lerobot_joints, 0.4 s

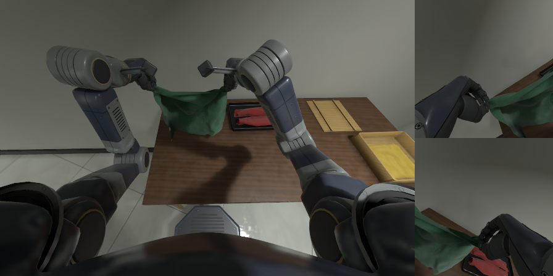R joints 13 62 -42 114 17 -111 45, 507 -69 368, 29 8 -95, 96 -1 29, 1, tips 16 42 122, 21 56 124, 4 59 124, -13 55 122, -27 58 110. L joints 11 50 -9 119 13 -113 10, 508 191 366, 29 -8 -96, -96 0 -29, 0, tips 16 -42 122, 21 -56 124, 4 -58 124, -12 -55 121, -28 -56 110. Torso joints 645. Base. Head 0 57. Camera 104 0 672, 54 0 -84, 0 -100 0
{"right_j1.pos": 12.5, "right_j2.pos": 62.0, "right_j3.pos": -41.8, "right_j4.pos": 114.4, "right_j5.pos": 17.1, "right_j6.pos": -111.1, "right_j7.pos": 45.0, "right_grip.pos": 1, "right_thumb_x.pos": 15.7, "right_thumb_y.pos": 41.9, "right_thumb_z.pos": 122.0, "right_index_x.pos": 21.3, "right_index_y.pos": 55.9, "right_index_z.pos": 124.0, "right_middle_x.pos": 3.9, "right_middle_y.pos": 59.4, "right_middle_z.pos": 124.2, "right_ring_x.pos": -12.6, "right_ring_y.pos": 55.4, "right_ring_z.pos": 121.6, "right_little_x.pos": -27.2, "right_little_y.pos": 57.6, "right_little_z.pos": 109.6, "left_j1.pos": 10.7, "left_j2.pos": 49.7, "left_j3.pos": -8.8, "left_j4.pos": 118.7, "left_j5.pos": 12.6, "left_j6.pos": -113.1, "left_j7.pos": 10.1, "left_grip.pos": 0, "left_thumb_x.pos": 15.8, "left_thumb_y.pos": -42.0, "left_thumb_z.pos": 121.6, "left_index_x.pos": 20.8, "left_index_y.pos": -56.1, "left_index_z.pos": 124.0, "left_middle_x.pos": 4.3, "left_middle_y.pos": -57.8, "left_middle_z.pos": 123.9, "left_ring_x.pos": -12.1, "left_ring_y.pos": -54.7, "left_ring_z.pos": 121.5, "left_little_x.pos": -27.6, "left_little_y.pos": -56.1, "left_little_z.pos": 109.6, "t1.pos": 644.8, "forward.pos": 0.0, "left.pos": 0.0, "turn_left.pos": 0.0, "pan.pos": 0.1, "tilt.pos": 57.2}

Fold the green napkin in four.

{"right_j1.pos": 12.4, "right_j2.pos": 62.7, "right_j3.pos": -41.3, "right_j4.pos": 114.9, "right_j5.pos": 17.4, "right_j6.pos": -111.9, "right_j7.pos": 44.9, "right_grip.pos": 0, "right_thumb_x.pos": 16.4, "right_thumb_y.pos": 45.9, "right_thumb_z.pos": 120.5, "right_index_x.pos": 21.1, "right_index_y.pos": 53.6, "right_index_z.pos": 123.2, "right_middle_x.pos": 3.9, "right_middle_y.pos": 59.1, "right_middle_z.pos": 124.0, "right_ring_x.pos": -12.6, "right_ring_y.pos": 55.4, "right_ring_z.pos": 121.6, "right_little_x.pos": -27.3, "right_little_y.pos": 57.5, "right_little_z.pos": 109.6, "left_j1.pos": 10.6, "left_j2.pos": 50.8, "left_j3.pos": -8.5, "left_j4.pos": 118.9, "left_j5.pos": 13.0, "left_j6.pos": -114.1, "left_j7.pos": 10.2, "left_grip.pos": 0, "left_thumb_x.pos": 15.7, "left_thumb_y.pos": -44.1, "left_thumb_z.pos": 120.9, "left_index_x.pos": 20.4, "left_index_y.pos": -53.6, "left_index_z.pos": 123.1, "left_middle_x.pos": 4.3, "left_middle_y.pos": -57.9, "left_middle_z.pos": 124.0, "left_ring_x.pos": -12.1, "left_ring_y.pos": -55.2, "left_ring_z.pos": 121.5, "left_little_x.pos": -27.5, "left_little_y.pos": -56.0, "left_little_z.pos": 109.6, "t1.pos": 644.7, "forward.pos": 0.0, "left.pos": -0.3, "turn_left.pos": 0.0, "pan.pos": 0.1, "tilt.pos": 57.2}
